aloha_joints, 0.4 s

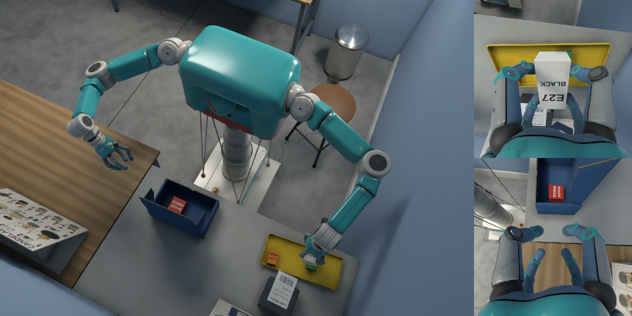R joints 42 60 -26 96 104 -83 75, 472 -260 202, 2 64 -76, 77 -50 -40, 44, tips 0 -29 123, 28 0 123, 0 29 123, -29 0 123. L joints 44 84 -47 90 90 -83 -22, 433 519 128, -1 0 -100, -79 62 1, 60, tips 0 36 123, 37 0 123, 0 -37 123, -37 0 123. Torso joints 443. Base. Camera 806 362 1435, -40 -18 -90, -45 89 2
[0.764, 1.463, -0.828, 1.579, 1.567, -1.449, -0.377, 0.48, 0.000, 0.036, 0.123, 0.037, 0.000, 0.123, 0.000, -0.037, 0.123, -0.037, 0.000, 0.123, 0.741, 1.049, -0.452, 1.682, 1.824, -1.445, 1.307, 0.35, 0.000, -0.029, 0.123, 0.028, 0.000, 0.123, 0.000, 0.029, 0.123, -0.029, 0.000, 0.123, 0.443, 0.000, 0.000, 0.000]

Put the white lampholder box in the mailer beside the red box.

[0.831, 1.338, -0.842, 1.890, 1.479, -1.525, 0.029, 0.36, 0.000, 0.028, 0.121, 0.024, 0.000, 0.120, 0.000, -0.024, 0.120, -0.025, 0.000, 0.120, 0.740, 1.049, -0.451, 1.681, 1.825, -1.445, 1.306, 0.35, 0.000, -0.029, 0.123, 0.029, 0.000, 0.123, 0.000, 0.029, 0.123, -0.029, 0.000, 0.123, 0.443, 0.000, 0.000, 0.000]
